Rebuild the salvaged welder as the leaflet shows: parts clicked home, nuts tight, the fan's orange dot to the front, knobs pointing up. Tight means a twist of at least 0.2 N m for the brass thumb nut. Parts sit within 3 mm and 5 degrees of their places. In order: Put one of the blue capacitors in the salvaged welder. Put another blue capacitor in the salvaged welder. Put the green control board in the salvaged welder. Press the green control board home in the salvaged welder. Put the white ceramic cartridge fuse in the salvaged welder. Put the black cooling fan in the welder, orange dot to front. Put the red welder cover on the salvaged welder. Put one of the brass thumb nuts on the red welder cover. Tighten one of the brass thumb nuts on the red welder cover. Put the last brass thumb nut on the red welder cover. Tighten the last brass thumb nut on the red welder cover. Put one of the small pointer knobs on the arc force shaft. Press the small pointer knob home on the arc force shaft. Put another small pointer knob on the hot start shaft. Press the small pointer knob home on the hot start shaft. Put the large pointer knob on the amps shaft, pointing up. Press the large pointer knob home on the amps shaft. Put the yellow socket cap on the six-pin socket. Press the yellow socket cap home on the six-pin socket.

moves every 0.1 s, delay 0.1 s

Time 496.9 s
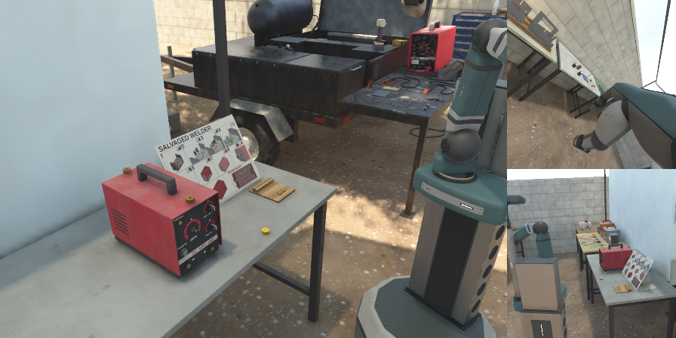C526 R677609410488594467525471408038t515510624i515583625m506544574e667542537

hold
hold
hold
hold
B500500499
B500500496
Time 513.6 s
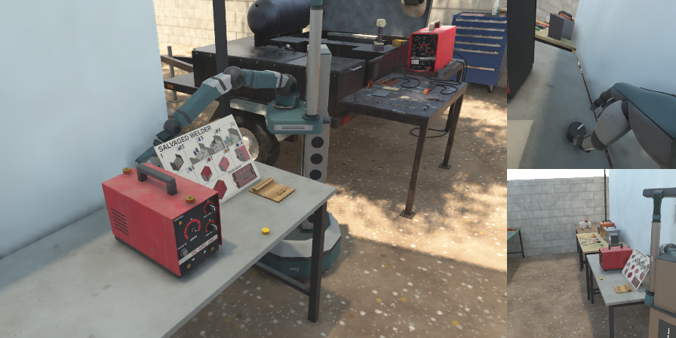C526 R389683595500593463406487467038t515510624i515583625m506544574e476603680

R500522496500499500500
R499521497
R500518497
R500514498
R500509498
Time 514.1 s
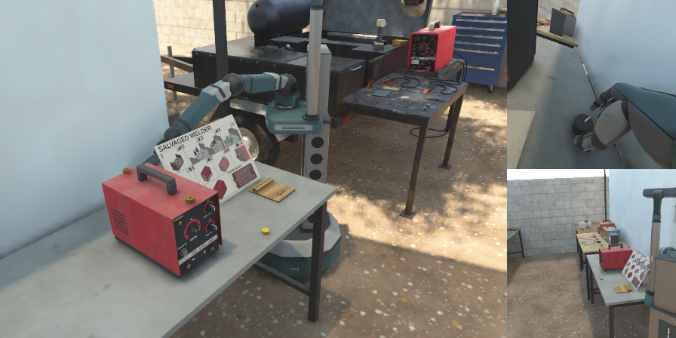C526 R389693593500593463407487466038t515510624i515583625m506544574e474611678

R500505499
hold
hold
Rt500505500i500495500
hold
Rt500505500i500495500
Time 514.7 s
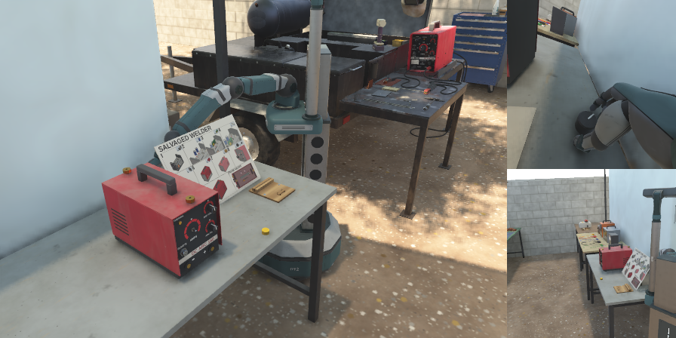C526 R389695593500593463407487466038t515510624i515583625m506544574e474614678

Rt500504500i500495500
Rt500504500i500495500
Ri500495500
Rt500504500i500495500
Rt500504500i500495500
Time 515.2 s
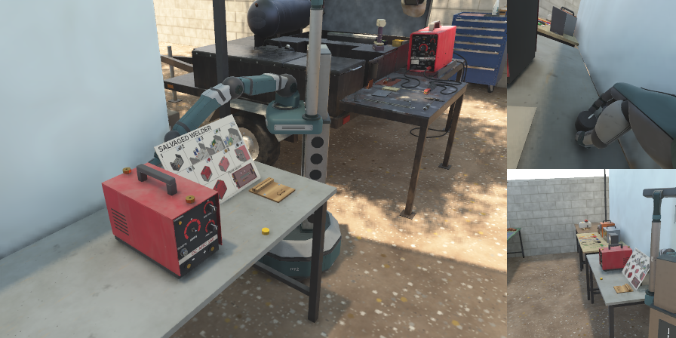C526 R389695593500593463407487466027t515518624i515574625m506544574e474614678

Rt500504500i500495500
Rt499500500i500499500
Rt500507499i501493499m500500499
Rt501514497i502486496m500500497
Rt502518496i502482495
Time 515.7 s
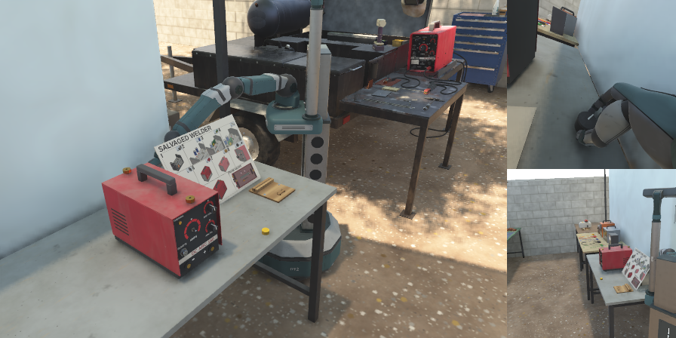C526 R389695593500593463407487466023t515520624i515571626m506544574e474614678

R500495500m500500497
R500489500t502519496i502483496m500500497
R500482501m500500497
R500478501m500500497
R500476500m500500497
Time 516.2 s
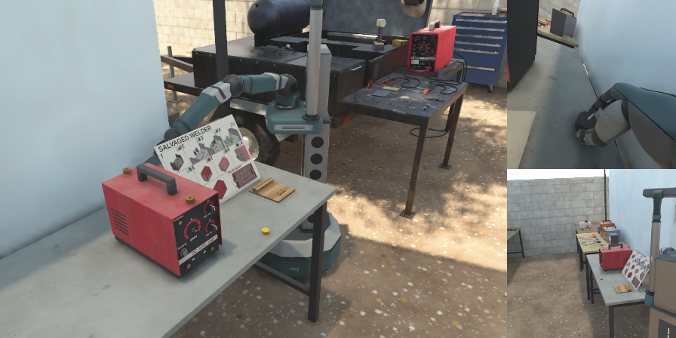C526 R389692593500593463407487466021t515521624i516569625m506544570e475611678

R500478500
R500486500m500500497
hold
hold
R505484505m500501498
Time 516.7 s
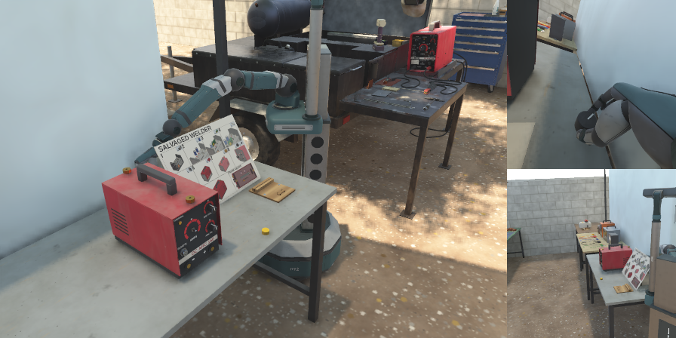C526 R389683593500593463407487466021t515521624i516570625m506544565e475605679

R511467510
R516453515
R518448517
R518445518
R519444518
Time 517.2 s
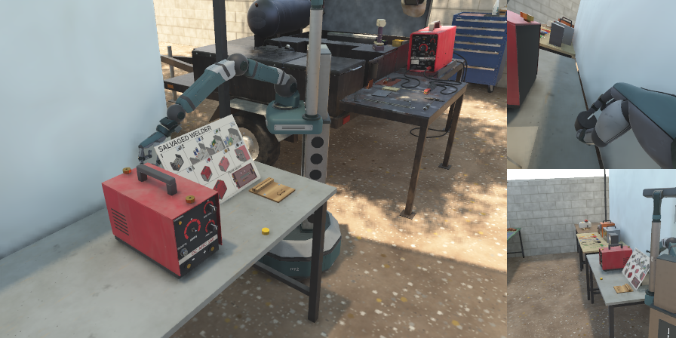C526 R395666598500593463407486467021t515521624i516570625m506545563e481586684

R519443518
R519443518
R519443518
R519444518
R519444517501500499500
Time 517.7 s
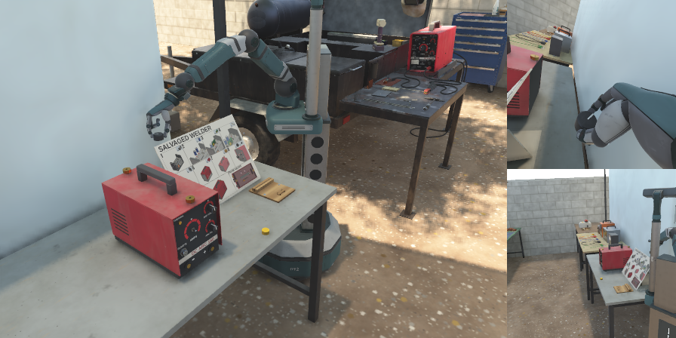C526 R405636608499593463407486467021t515521624i516570625m506545563e494565696

R519444517
R520444518500500500500
R523446518500499502500
R529453517499496505500
R536462515498494508500
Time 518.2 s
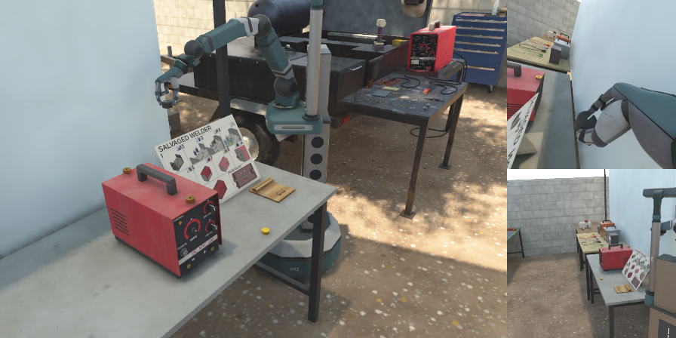C526 R415607618499593463407485466021t515521624i516570625m506545563e507552708

R541475513498492512500
R544486510497490515500
R546495508496489517500
R548499507496489518500
R548501507496489519500
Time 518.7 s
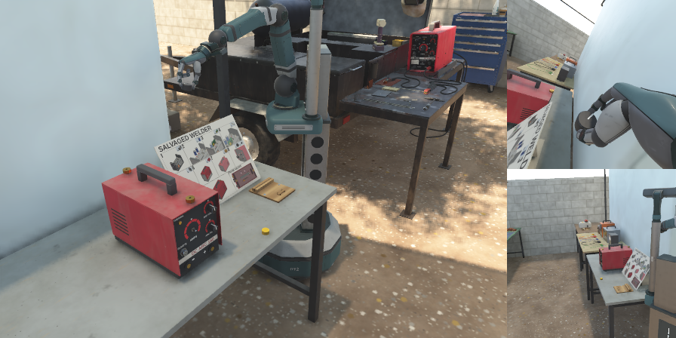C526 R436594624483588457419462454021t515521624i516570625m506545563e527543724

R548502506495489519500t503518496i501482495
R547502504495489520500
R543502498495489519500
R527502481495490517500
R508502464496492513500
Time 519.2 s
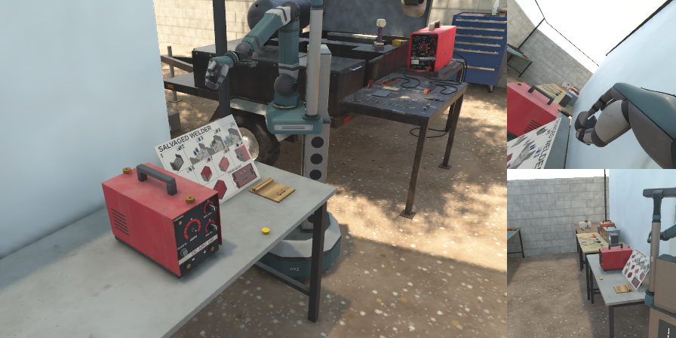C526 R459594627463574444449433446021t517521624i514569625m506545563e541542739

R490502455497496507500
R481501456498498502500
R479500464
R483500473
R490500485500500500500
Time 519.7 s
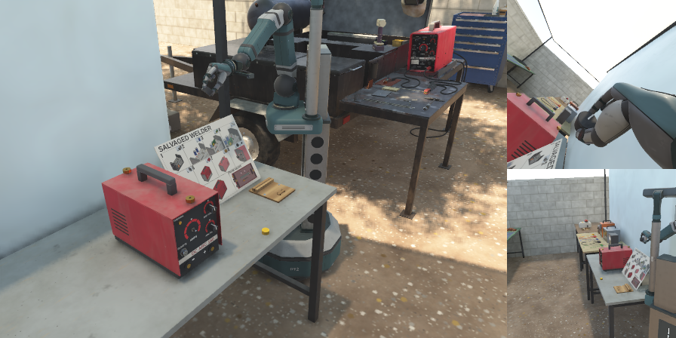C526 R455595607458566438462425446021t517521624i514569625m506545563e530543723

Rt500518495
R500499500
hold
hold
B498500497
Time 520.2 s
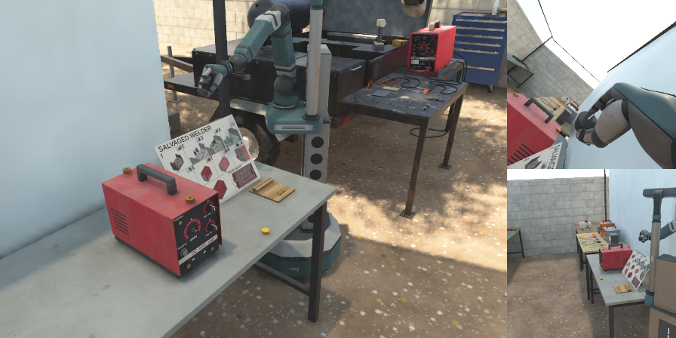C526 R453595603458566438462425446021t516521624i514569625m506545563e527544719

B493500492
B488500486
B483500480
R500500501 B478501474
R499500501 B473501467
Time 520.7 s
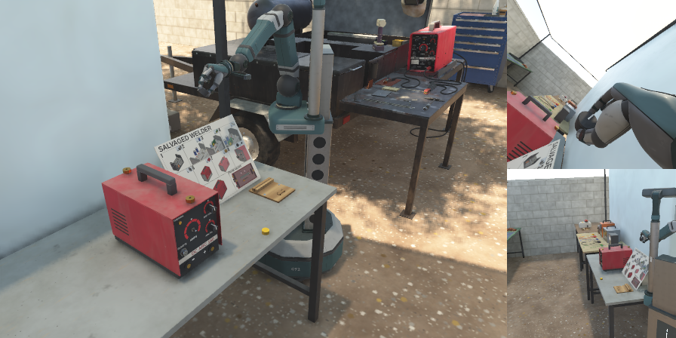C526 R452595606456566439460425447021t516521624i514569625m506545563e531544720

B468501463
B464501459
Rt500518496i503482495 B460502453
B456502448
B452503444
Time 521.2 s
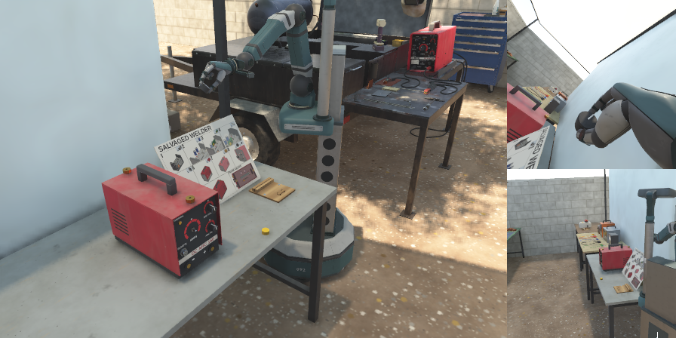C526 R452595620448566446453425453021t516521624i514569625m506545563e547544721

B447503439
R500499501 B444503435
B441504432
B438504427
B435505425
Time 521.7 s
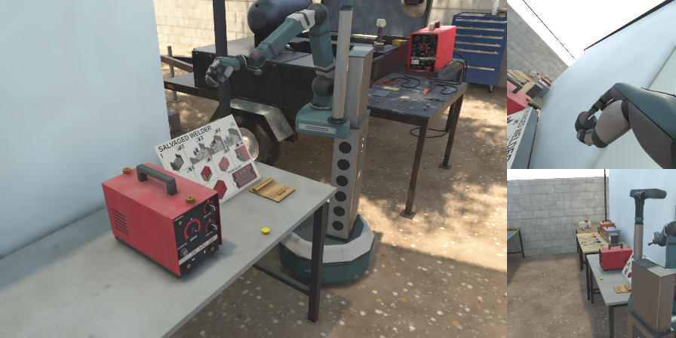C526 R457595641437566460443425466021t515521624i515569625m506545563e572544718

R500500500 B433505423
B431505420
R500500500500500500500 B429506419
R500500500 B427506416
B426506416
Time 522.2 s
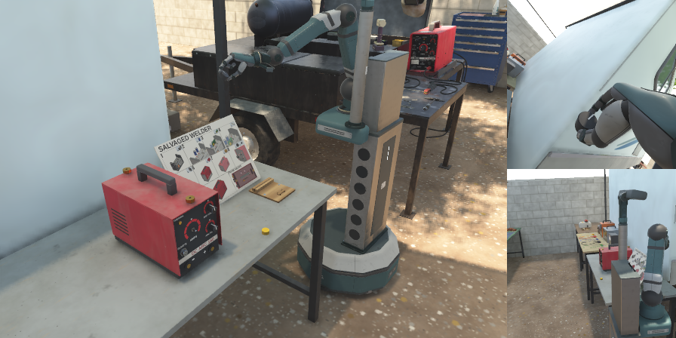C526 R469595666428566480436425484021t515521624i515569625m506545563e602544706

B426506415
B426507413
B425507413
B425506415
B426506417
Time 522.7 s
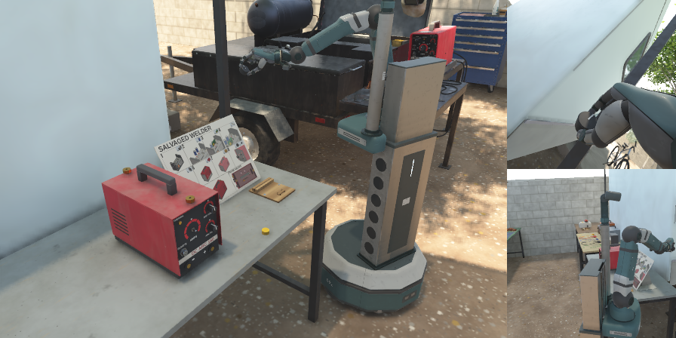C526 R491595688425566504434425505021t515521624i515569625m506545563e629544683

B427506416
B429506417
B430506419
B432506421
B433506424
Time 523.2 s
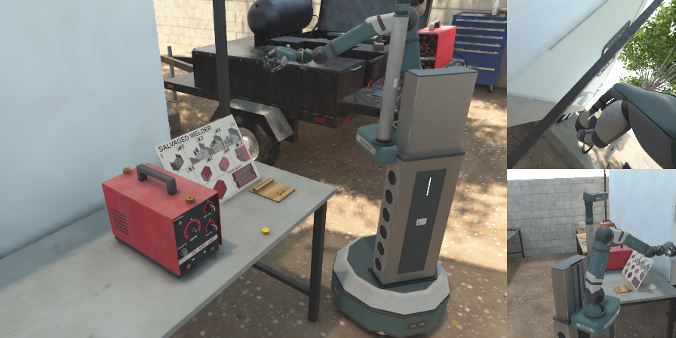C526 R515595700429566525438425523021t515521624i515569625m506545563e648544653

B436506428
R500500500 B439505432
B443505437
B446504441
B449504446
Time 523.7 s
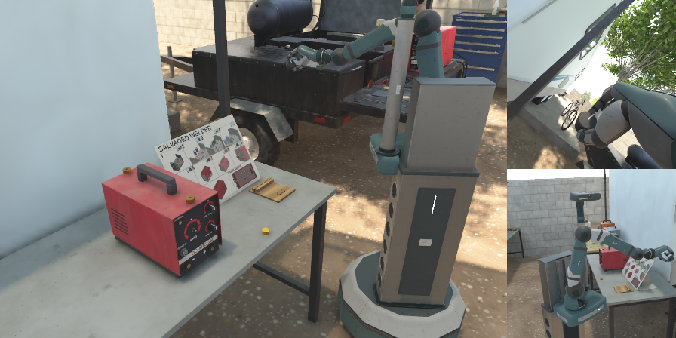C526 R544595705441566546448425541021t515521624i515569625m506545563e656544623

R500500500 B453503451
B457503456
R500500501 B462502461
B466502467
R499500500 B471501473
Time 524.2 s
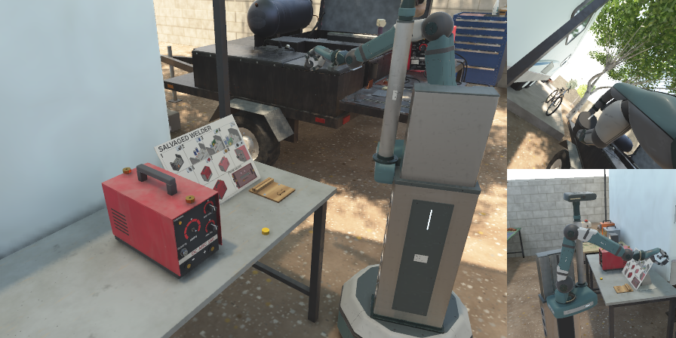C526 R563595704451566557458425551021t515521624i515569625m506545563e656544601

B475501478
B480501483
R500500500 B484500487
B490500492
B495500496
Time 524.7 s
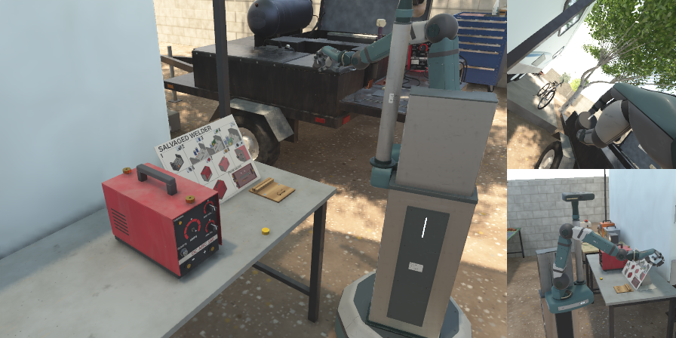C526 R571595701457566561463425555021t515521624i515569625m506545563e654544590

B497500499
B492500505
B482500513
B472500524
B463499536
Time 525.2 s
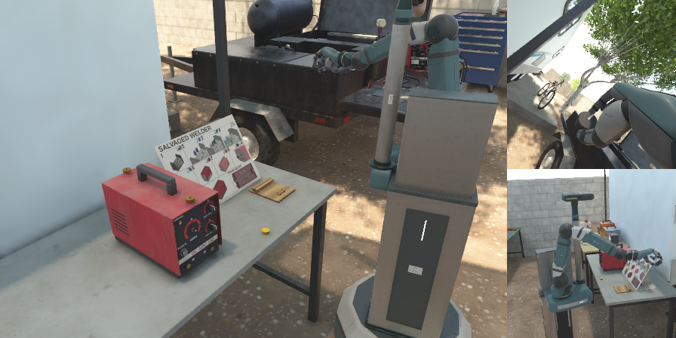C526 R569595697456566561463425555021t515521624i515569625m506545563e652544585

R499500499500500500500 B455498545
B448497551
B442496555
R500499499 B437495558
B433495559
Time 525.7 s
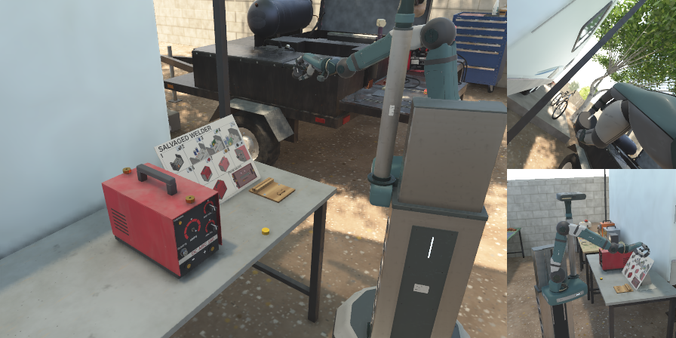C526 R545595665449566555456425550021t515521624i515569625m506545563e639544561

B430495559
B429495559
B429494559
B430494557
B432495553
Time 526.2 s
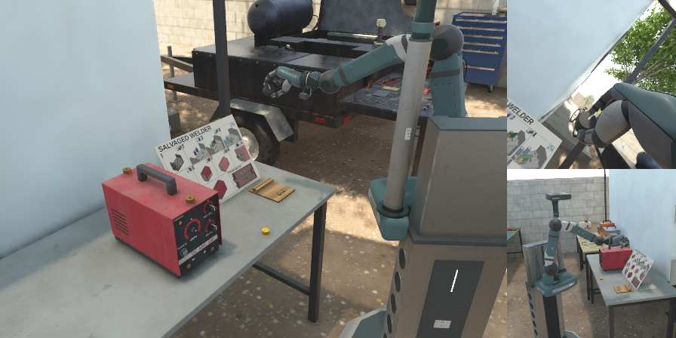C526 R510595597437566541445425538021t515521624i515569625m506545563e628544523

B437496547
B442496544
B449496540
B456497533
R501500501 B464498525
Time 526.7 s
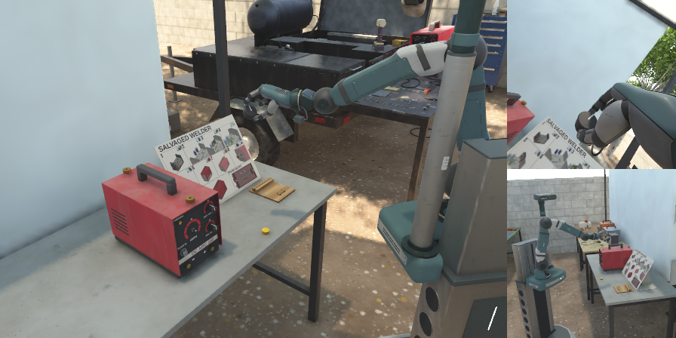C526 R496595537431566529439425527021t515521624i515569625m506545563e625544487

B473498518
B483498512
R500500502 B492498504
hold
hold
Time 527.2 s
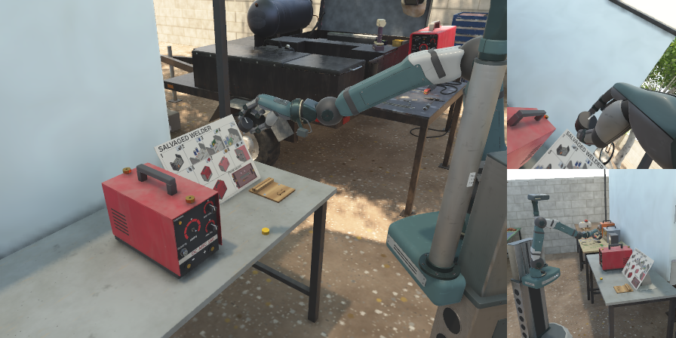C526 R494595515429566524438425523021t515521624i515569625m506545563e626544473

hold
hold
hold
hold
hold
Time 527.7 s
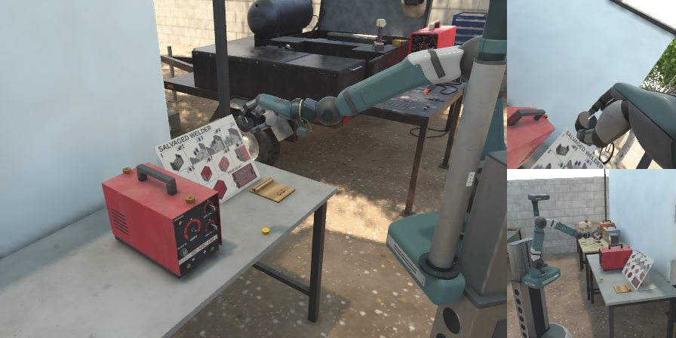C526 R494595516429566524438425523021t515521624i515569625m506545563e626544473

hold
hold
R495513492503498503500 B500500500
R490528483507496506500
R485540476510495507500
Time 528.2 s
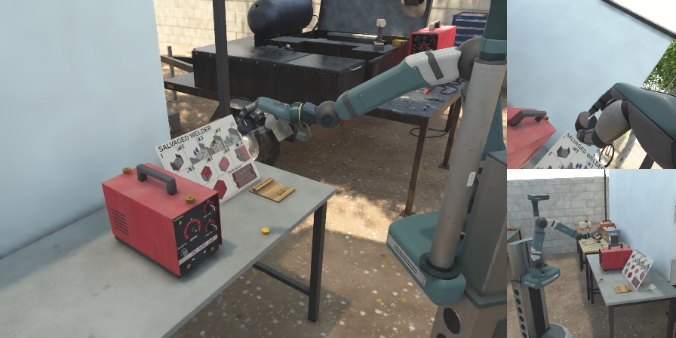C526 R493598513427563525440423519021t515521624i515569625m506545563e624544474

R482545473511494509500
R481547470512494510500
R481549469512494511500
R481549470511495511500
R482548470511495512500
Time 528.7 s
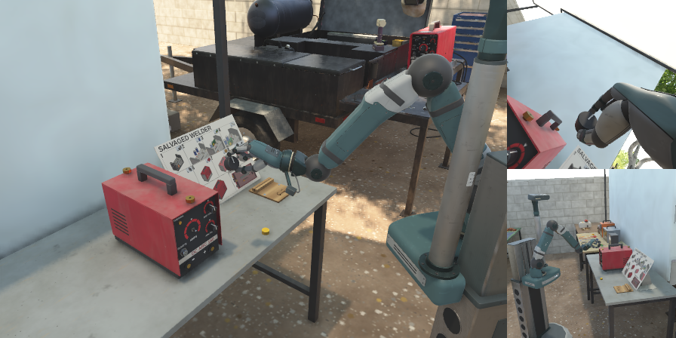C526 R484619501416547528451413499021t515521624i515569625m506545563e601553477

R482548469511496512500
R481548469510496512500
R481548470509497512500
R481547471509498512500
R483543474508498511500
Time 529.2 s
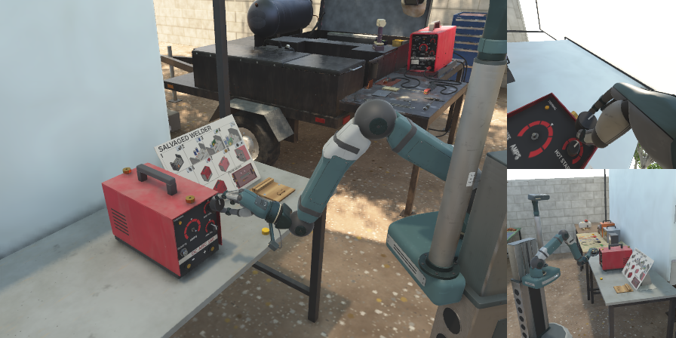C526 R472646484406520529473406477021t515521624i515569625m506545563e572579475

R484537478507499510500
R486528484505499508500
R487521490503500506500
R488512497
R490506502500500502500
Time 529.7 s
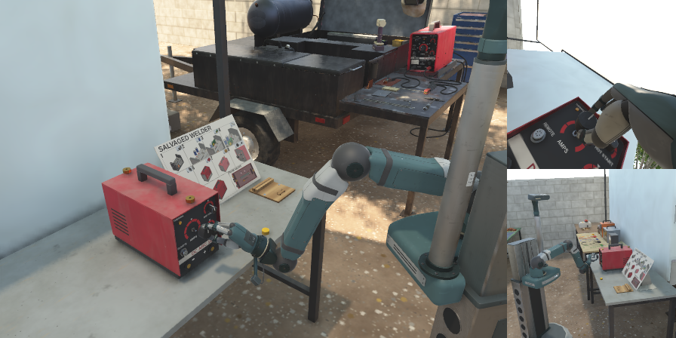C526 R464662476404502529488406468021t515521624i515569625m506545563e560605471

R494502503
hold
hold
hold
R499500500
R496500501500500499500
